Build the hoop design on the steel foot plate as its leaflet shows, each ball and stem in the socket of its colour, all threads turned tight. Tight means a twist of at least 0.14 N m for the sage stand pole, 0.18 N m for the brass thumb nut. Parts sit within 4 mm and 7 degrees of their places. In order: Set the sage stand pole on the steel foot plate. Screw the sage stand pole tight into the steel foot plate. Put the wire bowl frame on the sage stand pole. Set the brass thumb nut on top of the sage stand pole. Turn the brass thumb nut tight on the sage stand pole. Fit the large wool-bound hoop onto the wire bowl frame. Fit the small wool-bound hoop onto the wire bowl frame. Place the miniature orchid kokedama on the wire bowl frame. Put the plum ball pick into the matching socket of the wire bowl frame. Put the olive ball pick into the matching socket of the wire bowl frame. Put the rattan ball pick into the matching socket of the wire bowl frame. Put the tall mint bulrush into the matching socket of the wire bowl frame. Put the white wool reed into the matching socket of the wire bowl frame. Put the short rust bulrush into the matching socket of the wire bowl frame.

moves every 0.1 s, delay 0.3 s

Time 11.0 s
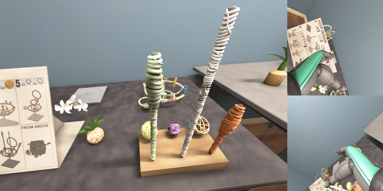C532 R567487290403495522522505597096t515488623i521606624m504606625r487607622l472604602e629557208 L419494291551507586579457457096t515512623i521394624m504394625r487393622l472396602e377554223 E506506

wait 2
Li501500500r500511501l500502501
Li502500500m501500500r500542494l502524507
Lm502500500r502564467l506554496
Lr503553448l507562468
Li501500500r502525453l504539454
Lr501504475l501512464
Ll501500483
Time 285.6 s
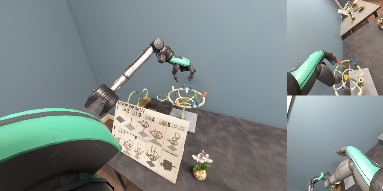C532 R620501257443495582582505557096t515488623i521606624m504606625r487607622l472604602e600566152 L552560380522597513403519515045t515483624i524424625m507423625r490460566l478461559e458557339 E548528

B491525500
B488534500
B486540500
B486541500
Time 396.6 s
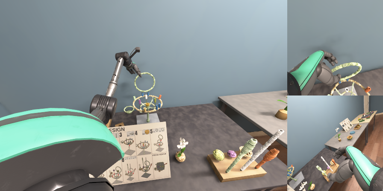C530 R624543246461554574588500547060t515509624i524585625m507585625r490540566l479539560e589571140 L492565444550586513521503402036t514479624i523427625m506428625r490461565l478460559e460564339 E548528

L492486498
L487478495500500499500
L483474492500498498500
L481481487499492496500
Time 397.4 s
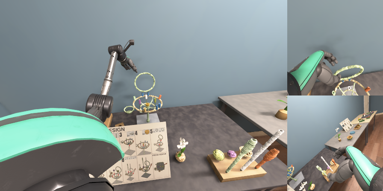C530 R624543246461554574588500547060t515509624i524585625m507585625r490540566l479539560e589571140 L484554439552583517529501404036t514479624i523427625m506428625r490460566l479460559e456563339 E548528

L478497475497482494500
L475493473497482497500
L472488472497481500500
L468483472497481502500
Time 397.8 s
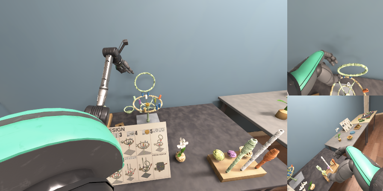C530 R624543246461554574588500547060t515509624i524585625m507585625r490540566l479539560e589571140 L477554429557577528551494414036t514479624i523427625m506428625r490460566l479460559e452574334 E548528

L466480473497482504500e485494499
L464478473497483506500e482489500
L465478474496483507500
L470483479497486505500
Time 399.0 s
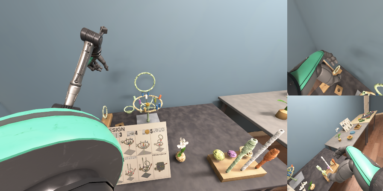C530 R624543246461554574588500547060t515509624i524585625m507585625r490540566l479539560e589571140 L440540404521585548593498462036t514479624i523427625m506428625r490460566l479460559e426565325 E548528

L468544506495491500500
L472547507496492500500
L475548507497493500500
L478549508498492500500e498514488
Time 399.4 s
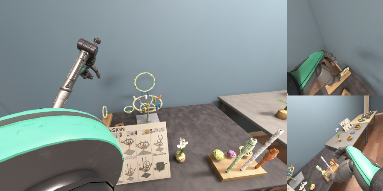C530 R624543246461554574588500547060t515509624i524585625m507585625r490540566l479539560e589571140 L425553403512589545597497478036t514479624i523427625m506428625r490460566l479460559e417565317 E548528

L482550509499492500500e498511490
L487552510500492501500e501511493
L493553511501491502500e504511496
L498552512502492502500e506510498
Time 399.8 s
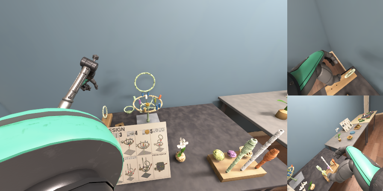C530 R624543246461554574588500547060t515509624i524585625m507585625r490540566l479539560e589571140 L415574407508590542599496489036t514479624i523427625m506428625r490460566l479460559e416572312 E548528

L502550512503492502500e510513501
L504547511503493502500e511512503
L504542510503495502500e510509504
L503535509503496501500e509506504
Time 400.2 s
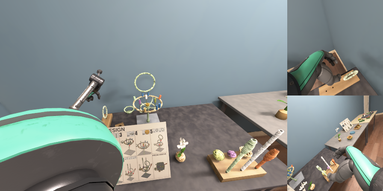C530 R624543246461554574588500547060t515509624i524585625m507585625r490540566l479539560e589571140 L412597412501590544600498501036t514479624i523427625m506428625r490460566l479460559e418577310 E548528

L502530508502497500500
L501524507
L500518506
L500512504
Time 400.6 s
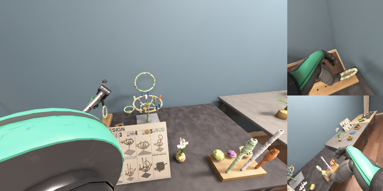C530 R624543246461554574588500547060t515509624i524585625m507585625r490540566l479539560e589571140 L413614416495588547600500509036t514479624i523427625m506428625r490460566l479460559e422581312 E548528

hold
L500501500
hold
hold
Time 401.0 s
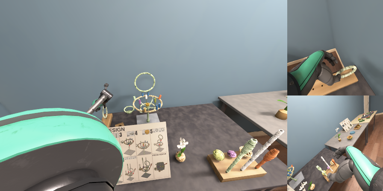C530 R624543246461554574588500547060t515509624i524585625m507585625r490540566l479539560e589571140 L413621419495588547600500510036t514479624i523427625m506428625r490460566l479460559e425582314 E548528

hold
hold
hold
L499499500
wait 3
L500506504501499501500t501497501i500504500m500505500
L500512508t501496501i500505500
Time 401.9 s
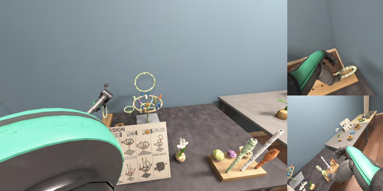C530 R624543246461554574588500547060t515509624i524585625m507585625r490540566l479539560e589571140 L412621419495588547600500509036t514479624i523427625m506428625r490460566l479460559e425582314 E548528

L501516510501500501500
L501517510t500496499m500502499
L500515508t501489497i500505499m500505498r500500498l500500498
L500510505t500499500i500501500m501500500r501500500l500501500
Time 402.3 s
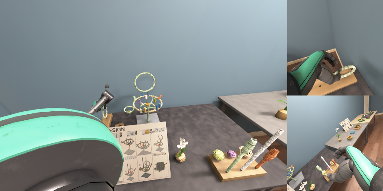C530 R624543246461554574588500547060t515509624i524585625m507585625r490540566l479539560e589571140 L412624421494587548599501510029t515476625i523431625m506432625r490460566l479460559e427582315 E548528

L500505502m500499501r500500501
Lm500497501r500500501
Li500499500
hold
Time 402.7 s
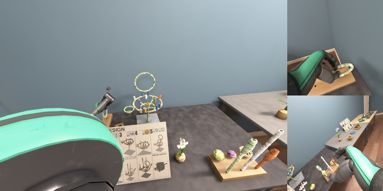C530 R624543246461554574588500547060t515509624i524585625m507585625r490540566l479539560e589571140 L412630424494587549599501510021t516470624i523435625m506435625r490460565l479461559e431582318 E548528

Lt500496500i500502500m500503500
Lt500494500i500504500m500505500
Lt500494500
Lt500495500i500504500m500505500
Lt500495500i500504500m500505500
Lt500495500i500504500m500505500
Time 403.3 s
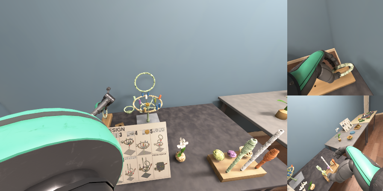C530 R624543246461554574588500547060t515509624i524585625m507585625r490540566l479539560e589571140 L412630424494587549599501510021t515471625i523435625m506435625r490460566l479461559e431582318 E548528

Lt500495500i500505500m500505500
Lt500500499i500505500m500500499
Lt500497499i500501500m500501499
Lt501486495i499504498m500506497r500500498l500499499
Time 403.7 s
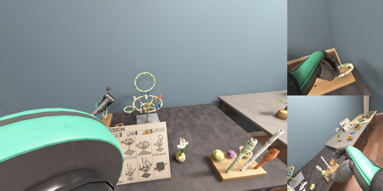C530 R624543246461554574588500547060t515509624i524585625m507585625r490540566l479539560e589571140 L412630424494587549599501510010t515465625i523440625m506440626r490460566l479461559e431582318 E548528

Lt502475491i498508497m499511496r500500497l501499498
Lt503470487i498512495m499514494l501499497
Lt503473488i498513495r500500497
Li498513494m499514493r500500497l500500498
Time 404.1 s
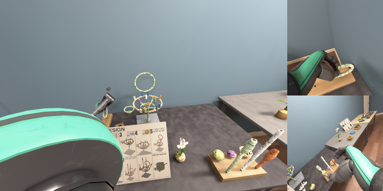C530 R624543246461554574588500547060t515509624i524585625m507585625r490540566l479539560e589571140 L412630424494587549599501510008t515464625i524442625m506441625r490460566l479461559e431582318 E548528

Lr500500497l500500498
Lr500500497l500500498
hold
L500498500r500499497l500499498
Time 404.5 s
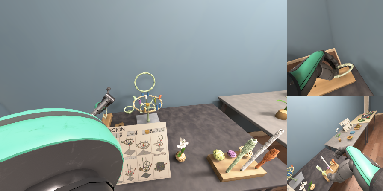C530 R624543246461554574588500547060t515509624i524585625m507585625r490540566l479539560e589571140 L412630424494587549599501510002t515460624i523443625m506443625r490460562l479460556e431582318 E548528

L500491500
L500481500e492493499
L500471500r500499498l500499498
L500465499
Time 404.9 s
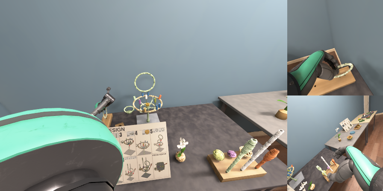C530 R624543246461554574588500547060t515509624i524585625m507585625r490540566l479539560e589571140 L412630424494587549599501510001t515460624i523443624m505444624r490460559l479460554e431582318 E548528

L500465499
L500468500r499499499
L499473501
L499480501
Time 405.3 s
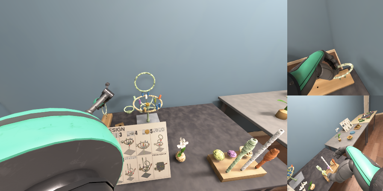C530 R624543246461554574588500547060t515509624i524585625m507585625r490540566l479539560e589571140 L412619424494587549599501510001t515460624i523443624m505444624r490459557l478459552e427579318 E548528

L500488500
hold
hold
hold
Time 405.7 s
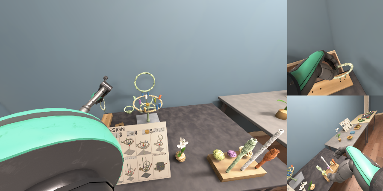C530 R624543246461554574588500547060t515509624i524585625m507585625r490540566l479539560e589571140 L412607424494587549599501510001t515460624i523443624m505444624r490458556l478458551e426576319 E548528

B501498502
B503494508
B506487518
B510479529
B514472539
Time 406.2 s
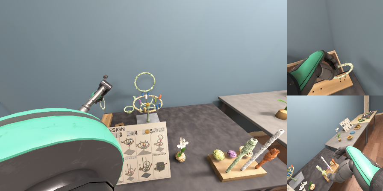C530 R624543246461554574588500547060t515509624i524585625m507585625r490540566l479539560e589571140 L412606424494587549599501510001t515460624i523443624m505444624r490458556l478458551e426576319 E548528

Lt502476489i498513495r500499500 B517467548
B520462556
B523457564
B525452570
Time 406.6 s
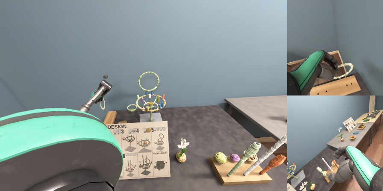C530 R624543246461555574588499547060t515509624i524585625m507585625r490540566l479539560e590571140 L412606424494587549599501510001t515460624i523443624m505444624r490458556l478458551e427576319 E548528

B527449575
B529446578
B530444581
B531444582
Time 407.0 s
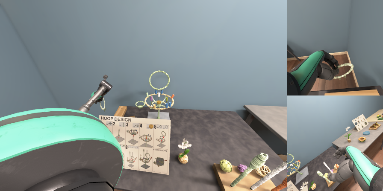C530 R624543246461555574588499547060t515509624i524585625m507585625r490540566l479539560e590571140 L412606424494587549599501510001t515460624i524443625m505444624r490457556l478458551e426576319 E548528

B531445582
L500501502 B530445580
B528447577
B527450573
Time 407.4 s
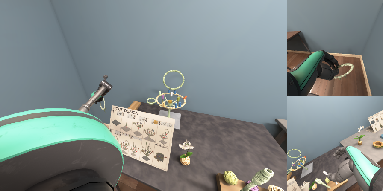C530 R624543246461554574588500547060t515509624i524585625m507585625r490540566l479539560e589571141 L412606424494587549599501510001t515460624i524443625m505444624r490457556l478458551e426576320 E548528

B525454568
B522458561
B518464553
B515469544
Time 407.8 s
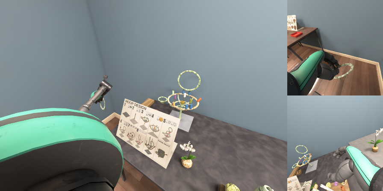C530 R624543246461554574588500547060t515509624i524585625m507585625r490540566l479539560e589571141 L412606424494587549599501510001t515460624i524443625m505444624r490457556l478458551e426576320 E548528

B512475535
B509482526
Lt501476489i497514494m501512494 B505490516
L498502501500500500500
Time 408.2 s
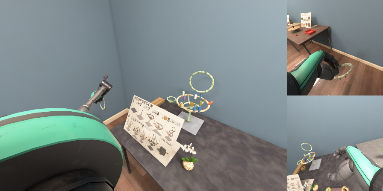C530 R624543246461554574588500547060t515509624i524585625m507585625r490540566l479539560e589571140 L412606424494587549599501510001t515460624i524443625m505444624r490457556l478458551e425576319 E548528

hold
Lm498511495
hold
hold
